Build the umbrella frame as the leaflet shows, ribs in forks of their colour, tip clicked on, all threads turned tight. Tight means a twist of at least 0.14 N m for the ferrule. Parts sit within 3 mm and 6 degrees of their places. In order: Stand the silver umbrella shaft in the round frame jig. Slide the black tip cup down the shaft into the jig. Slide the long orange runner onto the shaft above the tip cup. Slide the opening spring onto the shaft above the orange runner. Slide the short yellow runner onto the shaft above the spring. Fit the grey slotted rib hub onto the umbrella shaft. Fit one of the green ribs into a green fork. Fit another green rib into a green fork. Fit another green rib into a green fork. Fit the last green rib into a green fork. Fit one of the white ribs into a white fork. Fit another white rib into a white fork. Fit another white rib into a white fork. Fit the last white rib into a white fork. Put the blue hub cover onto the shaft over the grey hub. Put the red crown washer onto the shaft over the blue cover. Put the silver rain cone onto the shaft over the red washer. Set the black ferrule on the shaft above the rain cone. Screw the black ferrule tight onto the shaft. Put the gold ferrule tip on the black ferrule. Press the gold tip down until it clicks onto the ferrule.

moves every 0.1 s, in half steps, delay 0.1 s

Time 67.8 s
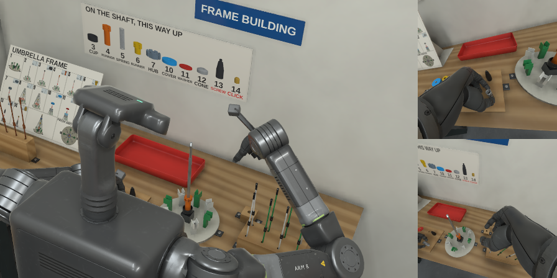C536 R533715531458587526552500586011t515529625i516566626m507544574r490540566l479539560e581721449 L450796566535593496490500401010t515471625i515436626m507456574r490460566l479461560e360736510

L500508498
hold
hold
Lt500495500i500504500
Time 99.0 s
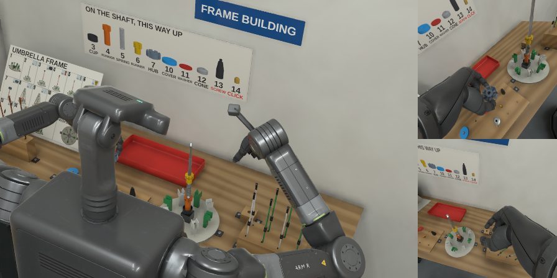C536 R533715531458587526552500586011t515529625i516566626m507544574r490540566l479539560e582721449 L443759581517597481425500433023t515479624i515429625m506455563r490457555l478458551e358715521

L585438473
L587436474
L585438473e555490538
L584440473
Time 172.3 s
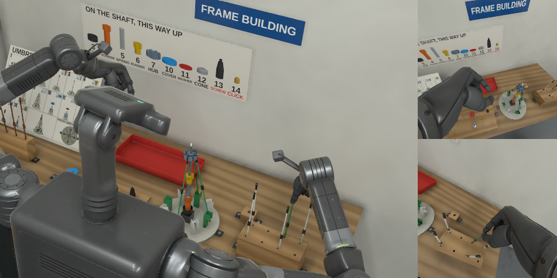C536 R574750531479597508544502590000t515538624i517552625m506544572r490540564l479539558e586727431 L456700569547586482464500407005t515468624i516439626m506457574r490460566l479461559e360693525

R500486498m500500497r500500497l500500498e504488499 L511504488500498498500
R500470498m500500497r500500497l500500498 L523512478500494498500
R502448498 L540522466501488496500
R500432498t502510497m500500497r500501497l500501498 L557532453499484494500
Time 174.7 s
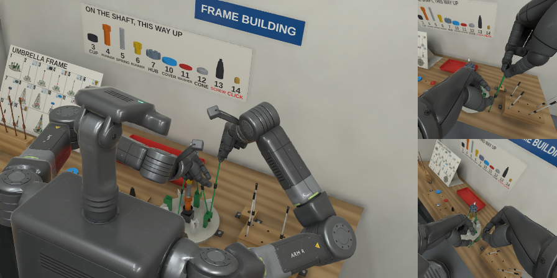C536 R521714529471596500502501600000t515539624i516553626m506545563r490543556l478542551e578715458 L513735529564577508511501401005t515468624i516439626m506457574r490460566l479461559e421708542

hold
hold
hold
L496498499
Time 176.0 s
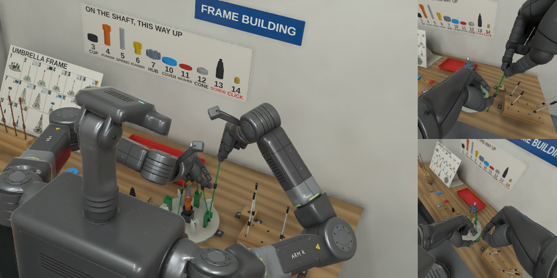C536 R521714529470595500502500600000t515539624i516553626m506545563r490543556l478542551e578716458 L514737529564576507511500401005t515468624i516439626m506457574r490460566l479461559e421710542

L511514498
L506508499
L504504499
hold
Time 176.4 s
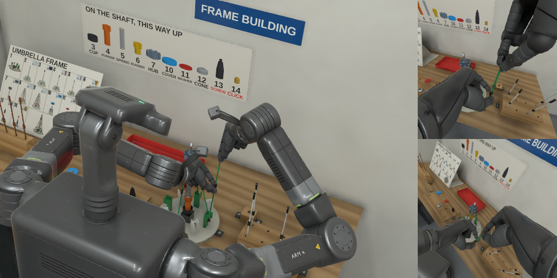C536 R521714529470595500502500600000t515539624i516553626m506545563r490543556l478542551e578716458 L517741529565576506510500400005t515468624i516439626m506457574r490460566l479461559e422712541

hold
Lt500498500i500504500
Lt500496500i500506500
Lt500496500i500506499
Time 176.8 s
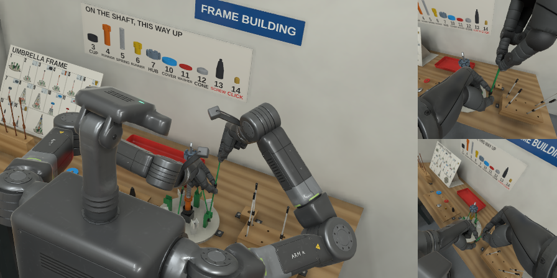C536 R521714529470595500502500600000t515539624i516553626m506545563r490543556l478542551e578716458 L517741529565576506510500400004t515467624i516440626m506457574r490460566l479461559e423712541

Lt500496500i501507499
Lt500496500
Lt500499500i500502500
Lt501496499i501503499r500500499
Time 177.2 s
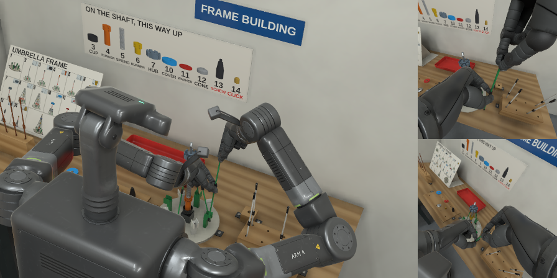C536 R521714529470595500502500600000t515539624i516553626m506545563r490543556l478542551e578716458 L517741529565576506510500400000t515464625i516446626m506457574r490460566l479461559e423712541

Lt501493497i501506497m501500497r500500497l500500497
hold
Lt500492498i501508498m500500497r500500497
Lm500500497r500500497l501499498
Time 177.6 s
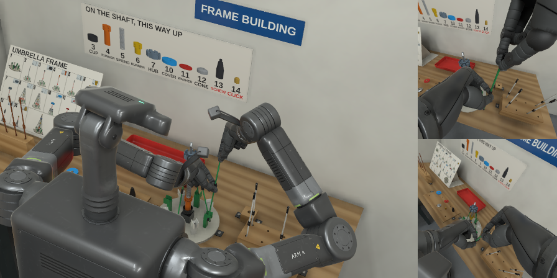C536 R521714529470595500502500600000t515539624i516553626m506545563r490543556l478542551e578716458 L517741529565576506510500400000t515463624i516446625m507457571r490460563l478460557e423712541

Lm500500497l501499498
Lt501493498m500500497r500500497l501499498
Rt501507498i501492498
Rt500502499i500497499 Lm500500497r500499498l500500498
Rt500499500i500501500
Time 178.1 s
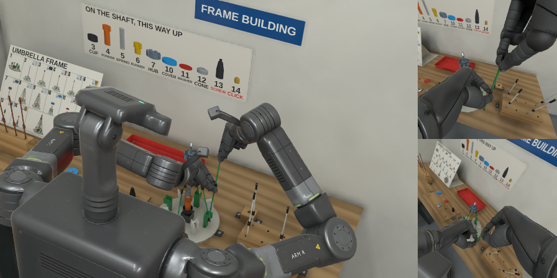C536 R521714529470595500502500600000t515539624i516553626m506545563r490543556l478542551e578716458 L517741529565576506510500400000t515463624i516447626m506457568r490460560l479459554e423712541

Rt500499500
Rt500499500i500502500 Lm500499499r500499499l500499499
Rt500498500i499503500
Rt500494500i499507500m500500502r500499501l500499501
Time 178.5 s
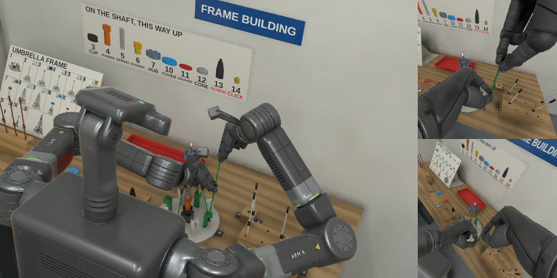C536 R521714529470595500502500600000t515537624i516554626m506545563r490543556l478542551e578716458 L517741529565576506510500400000t515463624i516447626m506456565r490459558l478459553e423712541

Rt500495500m500501504r500499502l500498504 Lr500499499
Rt500498500m500499505r500498506l500499503
Rm500498507r500499504l501499505
Rr500497504
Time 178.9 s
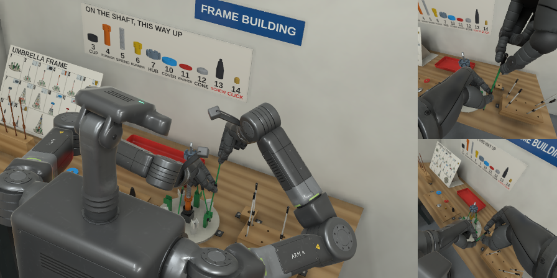C536 R521714529470595500502500600006t515532624i516560626m506546566r490542557l478540554e578716458 L517741529565576506510500400000t515463624i516447626m506456565r490458557l478458552e423712541

Rm500499504r500498504l501499504
Rm500500502l500500502
R500488500m500500502l500500502
R500476500m500500502r500501501
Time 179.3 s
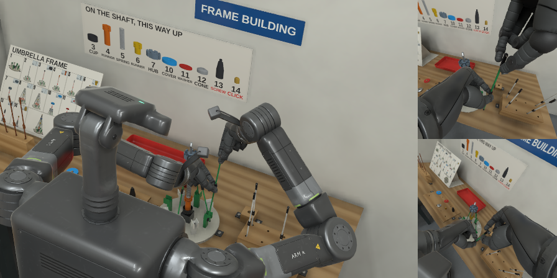C536 R521714529470595500502500600005t515533624i515561626m506543572r490539564l479539559e578716458 L517741529565576506510500400000t515463624i516447626m506456565r490458557l478458552e423712541

R500462498r500501501
R500456498r500501501 L496500499
R500458498 L487500505500502500500
R500470500 L474502515502506502500e462490504
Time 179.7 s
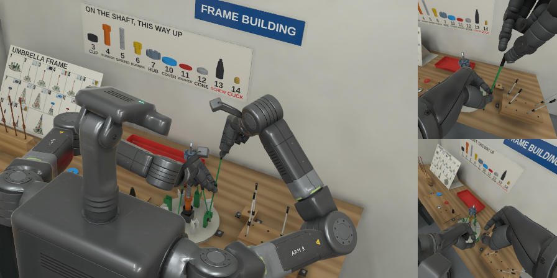C536 R522708529470595500502500600005t515533624i515561626m506543574r490540565l478539560e577712460 L517741529565576506510500400000t515463624i516447626m506456565r490458557l478458552e422712541

R498484500 L453506529501510504500e431486506
L436510541503512507500e403486504
L424512551502516509500e384488496
L420512557502518509500e376484486
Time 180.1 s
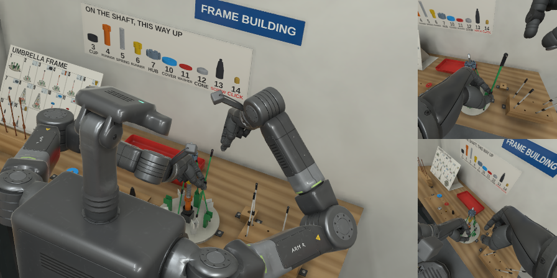C536 R522704529470595500502500600005t515533624i515561626m506543574r490540566l478539560e577709461 L508743535563578503504501400000t515463624i516447626m506456565r490458557l478458552e409710542

R498498498 L425518562502518509500e384482479
L436520570504520509500
L452526580504524511500
L465528585504524511500
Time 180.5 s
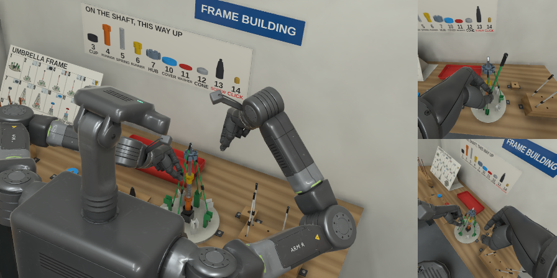C536 R521704529470595500502500600005t515533624i515561626m506543574r490540566l478539560e577709461 L493747548557582496489503401000t515463624i516447626m506456565r490458557l478458552e385707538

L476530583504524511500
L484530574504522511500
L495524552504516509500e507492504
L503520531505510505500e515492507
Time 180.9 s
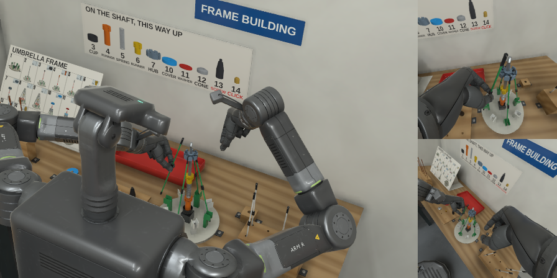C536 R522704530470595500502500600005t515533624i515561626m506543574r490540566l478539560e577709461 L487754564550586489474503404000t515463624i516447626m506456565r490458557l478458552e378705536

L510512512503506503500e515498507
L511508498
L507500495500500500500
L503498497
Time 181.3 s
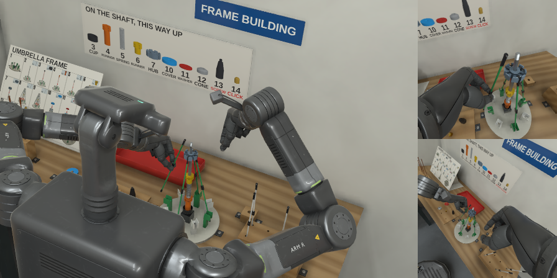C536 R522704530470595500502500600005t515533624i515561626m506543574r490540566l478539560e577709461 L488758570546588487466504406000t515463624i516447626m506456565r490458557l478458552e381704537

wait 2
R500498498
hold
L501498496
R502498498
L501498496
